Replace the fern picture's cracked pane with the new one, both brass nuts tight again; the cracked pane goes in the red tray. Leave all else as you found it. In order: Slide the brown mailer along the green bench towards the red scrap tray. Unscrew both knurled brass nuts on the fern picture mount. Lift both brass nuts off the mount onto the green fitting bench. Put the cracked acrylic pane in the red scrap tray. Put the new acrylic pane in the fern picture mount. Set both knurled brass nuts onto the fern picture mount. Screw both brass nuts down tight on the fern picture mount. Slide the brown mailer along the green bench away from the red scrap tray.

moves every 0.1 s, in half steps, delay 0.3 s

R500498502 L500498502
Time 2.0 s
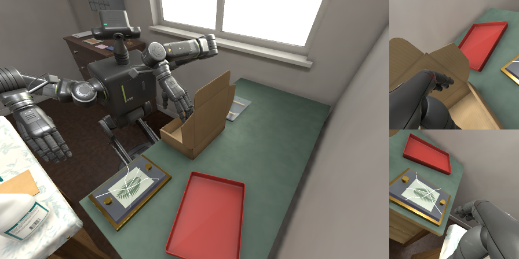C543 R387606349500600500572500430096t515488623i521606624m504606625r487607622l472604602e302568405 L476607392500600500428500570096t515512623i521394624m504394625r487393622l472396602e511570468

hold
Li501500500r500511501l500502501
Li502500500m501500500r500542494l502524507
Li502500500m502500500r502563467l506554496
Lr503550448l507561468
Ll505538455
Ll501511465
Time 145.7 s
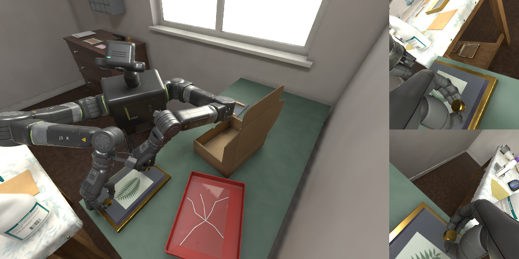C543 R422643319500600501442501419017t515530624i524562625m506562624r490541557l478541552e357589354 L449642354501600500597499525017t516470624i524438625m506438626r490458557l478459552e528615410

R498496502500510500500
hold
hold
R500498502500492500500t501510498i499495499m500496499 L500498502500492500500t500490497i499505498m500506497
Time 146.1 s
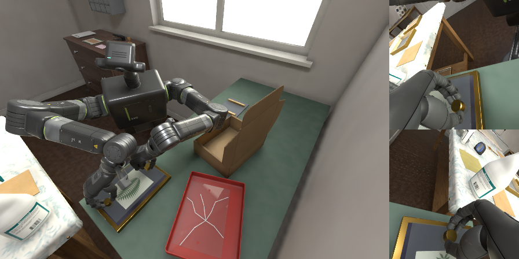C543 R423642319500600500411500454017t514531624i524562625m506563624r490543556l478542551e372581357 L449642354500600500598500479017t515470624i524438625m506438626r490458556l478458551e518619402

R500498502500478500500t500502500i500499500m500499500 L500498502500478500500t500498500i500501500m500501500
R500496502500442500500t500499500i500501500m500501500 L500498502500442500500t500501500i500499500m500499500
R500498502500406500500t500499500i500501500m500502500e426498507 L500498502500408498500t501501500i500498500m500499500
R498498502500388500500t500498500i500502500m500502500 L500498502500388500500t501502500i500497500m500498500
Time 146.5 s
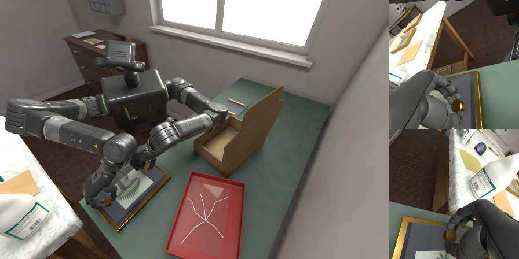C543 R422643319500600500412500453017t515530624i524562625m506563625r490543556l478542551e372581357 L449642354500600500598500480017t515470624i524438625m506438626r490458556l478458551e518618402

R499496504500386500500t500498500i500503500m500502500 L500496502500386500500t501502500i500497500m500498500
R499496504500390500500e397530509 L500498502498390500500t500503500i500497500m500496500
R498498502500392498500i500503500m500502500r500498502l500499502 L498498502498392500500r500500501l500500501
R500498502500392498500r500498504l500498504e407544513 L498498502498392502500r500500503l501502503
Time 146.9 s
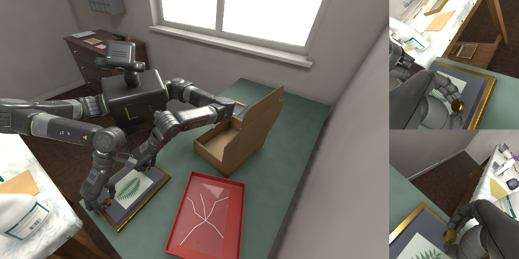C543 R422643320500600501456500410022t515528624i524564626m506565625r490543556l478542551e359581358 L449643354501600500591499541023t515473625i524435625m506435626r490458556l478458551e527615409

R500498502500392498500t500499500r500497505l501498506 L498496502500392502500i499499500m500500499r500501503l501503504
R500498502500392498500m500501500r500499506l501499503 L498496502500392500500r500502507l500501503
R498498500500396498500i499500500l500500503 L500498502500396498500l500500502e436440471
R498498498500400498500r500500504l500500502 L500498502500398498500r500500504l500500502
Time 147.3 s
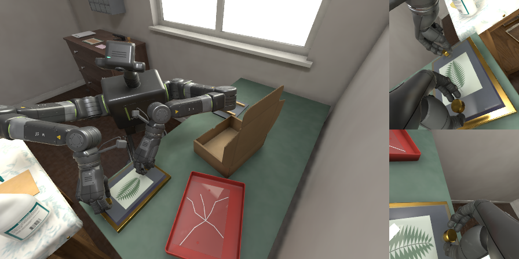C543 R423642320499600501528501404026t515526624i524568626m506567625r490541559l478540554e340588360 L449643354500600500541500591028t515475625i524432625m506431626r490458558l478459553e529604414

R500496500500402498500r500500502e490558484 L500496502500398500500r500500502
R502498502500400500500r500500502l501500501e510576471 L500496502500398500500t500499500r500500502l500500502
R502498502500396500500l501500501 L500498502500396498500e407466468
R500500502502390500500e550556460 L501500504502390498500l500500502e393450479
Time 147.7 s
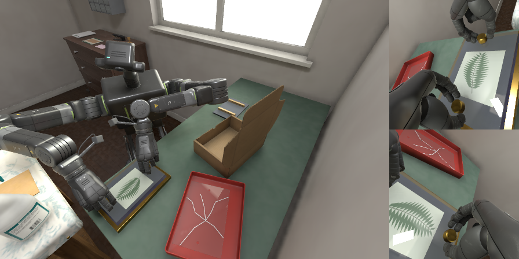C543 R422642320499600500583501444027t515526624i523568626m506568625r490540564l478540558e329598361 L449642354500600500474500596028t515475625i523432625m506432625r490459564l478460556e518593410

R500496502502402498500l500499501 L501498504502402500500e405458487
R501498504500438498500 L501494504500438500500l501500501
L501498504
Ll501501501
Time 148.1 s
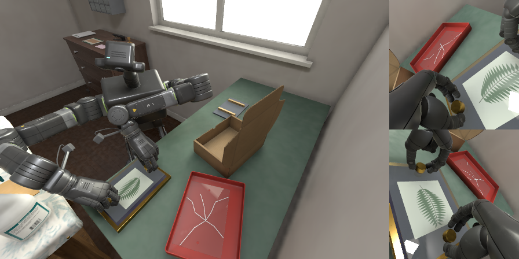C543 R422642319499600500600500510027t515526624i523568626m506568625r490540566l479540559e334610355 L449643354500600500417500556027t515474625i523432625m506432625r490460566l478460558e501585404

hold
hold
R500498502500500500500
Rt500504500i500495500m500496500 Lt500495500i500504500m500504500
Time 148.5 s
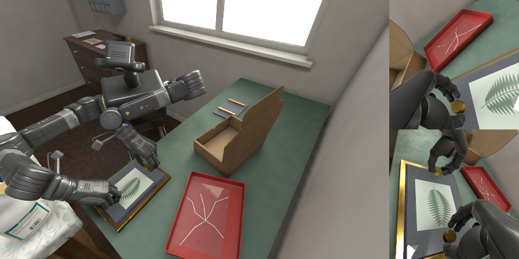C543 R422642320500600500596500528027t515526624i523568626m506568625r490540566l478539559e339612352 L449642354500600500409500540027t515474625i523432625m506432625r490460566l479460559e494582403

R500498502500504500500t500505500i500494500m500491500 L500498502500504500500t500494500i500510500m500505500e501494504
R500498502500514502500i500494500m500496500 L500498502500512500500i500505500e502488508
R501498504500526500500t500499500i500494500m500498500 L502498502500526500500t500500499i500503500m500505500
R501498504500546500500t501506499i500497499m500498499 L503498503500546500500t500500499i500499499m500505500
R500498502500574500500t502513497i499495498m500495498r500500497l501501498 L503498503500574500500t500494499i500503500m500501500
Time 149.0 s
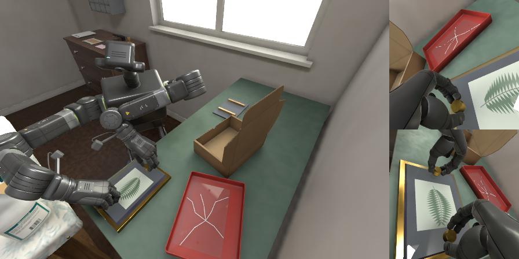C543 R422642319500600500596500527021t515528624i523564626m506564625r490540566l478539559e338612352 L449642354500600500409500541021t515472625i524436626m506435625r490460566l479461560e494582403

R500498502498596502500t502518495i499493497m499492497e457474528 L500498502500596500500t500487497i499506498m500501498r500500498l500500498e582512529
R500496502498606500500t502514495m499493497r500500497l501501497 L500498502500606502500t501484496i499508498m500503498r500500497
R500496502500604500500t502515495i498492497m500492497r500500497 L500498502500606502500t501484496m500505498l501500497
R502498502500604498500l500500498 L502498502498604502500t501483495i499509497m500506497r500500497e592544535
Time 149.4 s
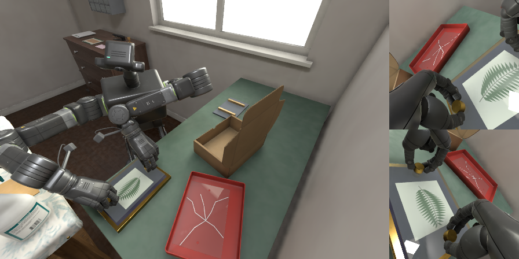C543 R422643320499600501599501489018t515530624i524562626m506563625r490540564l479539558e333611355 L449642354500600501431500572019t515472625i524437626m506438626r490460566l479461560e500581406

R502496502500606500500r500500497l500500498 L500498502498606502500t501482494m499507497r500500497l501499497
R500496502500606500500l500500498e545450492 L500498502498604502500r500500497
R500496502500606500500r500501497l500501498 L500498502500604502500i498509497r500500497l500500498
R500496502498606500500 L502498502500604500500r500499497l500500498
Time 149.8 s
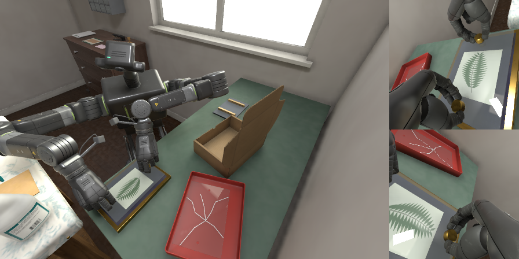C543 R422643320499600501575501434017t515531624i524562625m506563625r490540561l479540556e330605359 L449643354500600501486499599017t515470624i524438625m506438625r490460563l479461557e518587413

R500496502498604500500r500501498l500501498 L500498502498604500500
R500496502500604500500e594466481 L500496502498602500500e504598470
R500498502500606500500r500501498l500501498e602464487 L500498502500606502500t502483495i498510497r500499498l500499498
R500498502500610502500t501510498i499494499m499495498e609446502 L500498502500612502500
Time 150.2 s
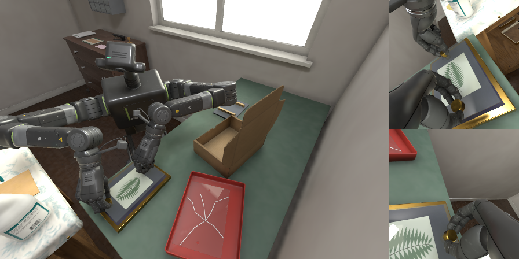C543 R422643320500600500506500400017t515531624i524562625m507563625r490541558l478541553e340596356 L449643354501600501560499580016t515469624i524438625m505438625r490459559l479460553e529599416

R501498504500614502500t501512496i499494498m499494497r499501499e615434517 L500498502500616500500
R501496504500610500500t502514496i499493498r499501499e604454516 L500498502498612500500r499499499l500499499
R501496504498574500500t502516495i499492497m500493497 L498498502498574500500
R500496502500532500500t502515496r500501500 L498498502500534500500
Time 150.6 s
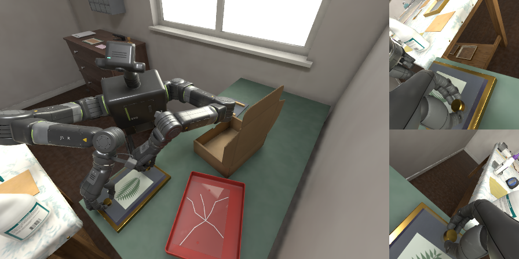C543 R422643319500600500439500421017t515530624i524562625m506563625r490542556l478542551e358588354 L449643354500600501598500521016t515469624i524437626m505438625r490458557l479459551e527615410

R498496502t502512497i499493498
Rt502510498i499495499m500495498 L498496502500500500500
Rt502510497
R500496502500496500500t501505499i499497499m500497499 L501498504500496500500t500491498i499505499m500503499
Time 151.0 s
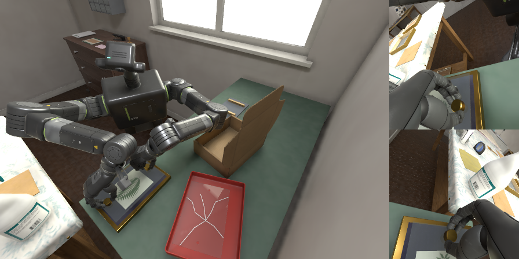C543 R422643319500600500411500454017t515531624i524562625m506563625r490543556l478542551e371583356 L449643354500600500598500478016t515469624i524438626m505438625r490458556l478458551e518618402

R500498502500488500500t499500500i500500499m500499500 L501498504500488500500t500499500i500499500m500499500
R500498502500462500500t500499500i500501500m500501500e477492505 L500498502500462500500t500501500
R500498502500424500500t500499500i500501500m500502500 L500498502500422498500t501501500i500498500m500499500
R501496504500396500500t500498500i500502500m500503500 L500498502498394498500t501502500i500498500m500498500
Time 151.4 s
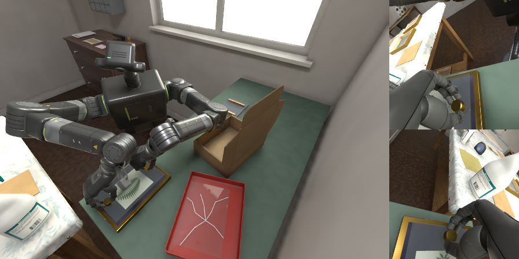C543 R422643319500600500412500452018t515530624i524562625m506563625r490543556l478542551e371583356 L449643354500600500598500480017t515470625i524438626m505438625r490458556l478458551e518618402

R499496504500386498500t500498500i500503500m500503500e399516506 L501496504498386500500t501502500i500497500m500497500
R498498502500386498500t500498500 L500498502498388500500t500503500i500497500m500497500
R498498502498390498500i500503500r500499502l500499501e398532513 L498496502498390500500i500497500r500502502l500501501e515434531
R498498500498394500500r500500504l501498505 L498498502498392500500r500502506l501502505
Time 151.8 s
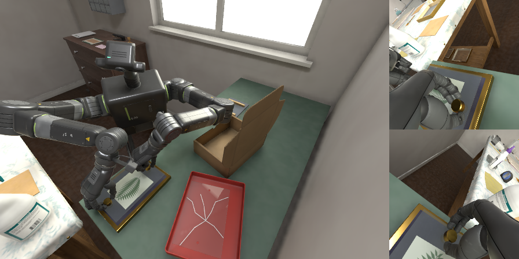C543 R423642320499600501447500415023t515528625i524564625m506566625r490543556l478542551e362582357 L449643354501600500595499532022t515472625i524435626m505435625r490458556l478458551e526616408

R500496502500392500500r500499504l500498504 L498496502498392502500m501499500l500501504
R500498502500390498500r500498506l501498505e423554511 L498498502500390502500i499500500l501502504e456434487
R500498500500394498500r500498505l501499504 L500496500500392500500r500500502l500501504
R498498500500400498500r500500503l501499504 L500496500500398500500r500500502l501501504
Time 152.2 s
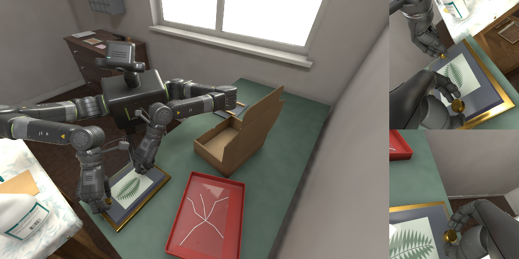C543 R422643320499600500509500400026t515526624i524567625m506568625r490542558l478541552e342587360 L449643354501600500557499582027t515475625i524432626m505433625r490460558l478460552e530604415

R500498500502402498500r500500502l500500502 L500498502500400500500r500500502e418454465
R502498500502400498500r500500502l500500501 L500500502500400500500r500500502
R502496502500400500500e521582465 L500498502500398498500r500500502
R500498502500394500500 L501498504502392498500r500500502e400470467
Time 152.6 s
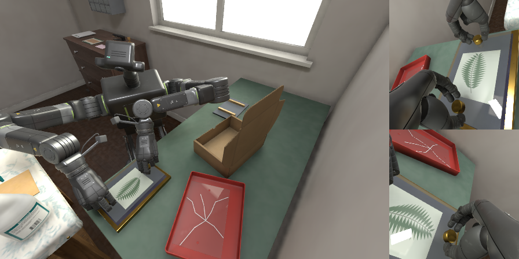C543 R422643320499600500578501437027t515526624i524568625m506568625r490541564l479539559e330597361 L449642354500600500481500598028t515475625i523432626m506432625r490460563l479461558e520593411

R498502502502390500500 L501498504502390500500e394464477
R500496502500418498500 L501494504500420500500
R503498505500460498500 L501496506500460500500
R503496503500490500500
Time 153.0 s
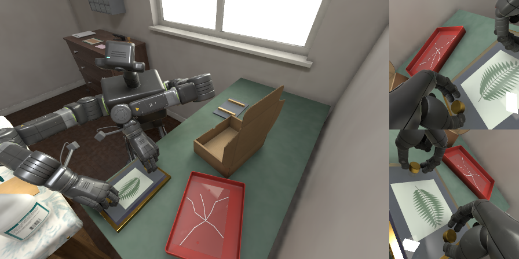C543 R422643319499600500600501501027t515526625i524568625m506568625r490541566l479539559e332610356 L449643354500600500423500563028t515475625i523432626m506432625r490460566l479461559e503586405

hold
hold
hold
R500498502500504500500t500502500i500499500m500498500 L498498502500504500500t500497500i500503500m500501500
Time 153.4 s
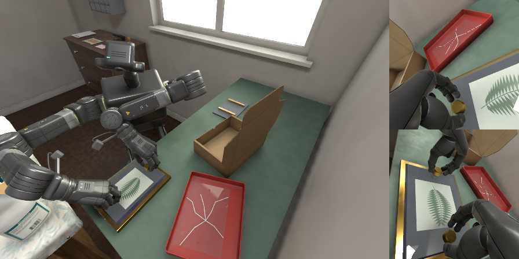C543 R422642320500600500596500528027t515526625i524568625m506568625r490541566l479539559e338612352 L449642354500600500409500541028t515475625i523432626m506432625r490460566l479461559e494582403

R500498502498510500500t500506500i500495500m500495500 L500498502500510500500t500494500i500506500m500505500e499490506
R500498502498522500500 L500498502500522500500i500506499e508488510
R501496504500538500500t500500499i500495500m500495500 L502498502500538500500t500499499i500507499m500505500
R501496504500566500500t500499499m500495500 L503498503500566500500i500501500m500505500
R501498504500592502500t501508498i499497499m500497499r500500499 L503498503500592500500t500493498i500502499m500501499
